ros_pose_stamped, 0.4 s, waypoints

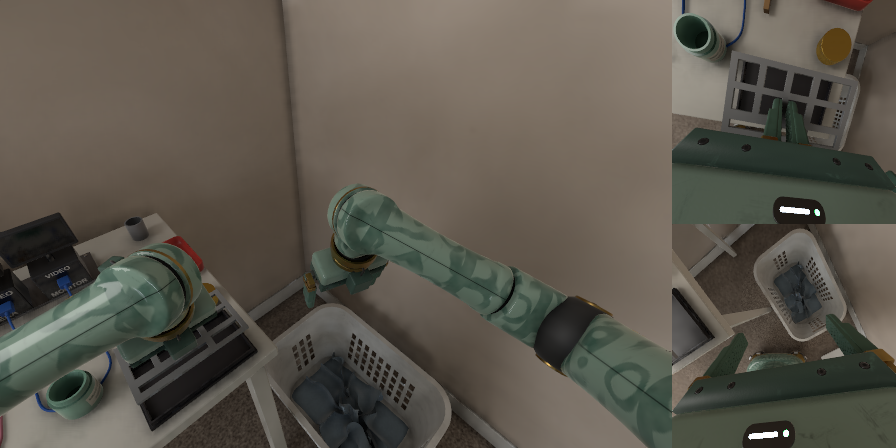R 545 -123 94, 27 6 -96, 18 -98 0, 110. L 505 147 101, 34 20 -92, 49 -87 0, 8. Base. Camera 185 -22 541, 76 -19 -62, -25 -97 0
right_pose: {position: {x: 0.5448, y: -0.1228, z: 0.0941}, orientation: {x: -0.986, y: -0.091, z: -0.141, w: 0.015}}
right_gripper: {position: 0.1100}
left_pose: {position: {x: 0.5051, y: 0.1472, z: 0.1006}, orientation: {x: -0.947, y: -0.248, z: -0.196, w: 0.054}}
left_gripper: {position: 0.0075}
base: {forward: 0.0000, left: 0.0000, turn_left: 0.000}

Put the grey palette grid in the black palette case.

right_pose: {position: {x: 0.5448, y: -0.1225, z: 0.0942}, orientation: {x: -0.986, y: -0.091, z: -0.141, w: 0.015}}
left_pose: {position: {x: 0.5049, y: 0.1464, z: 0.0744}, orientation: {x: -0.947, y: -0.248, z: -0.196, w: 0.053}}
left_gripper: {position: 0.0000}
base: {forward: 0.0000, left: 0.0002, turn_left: 0.000}
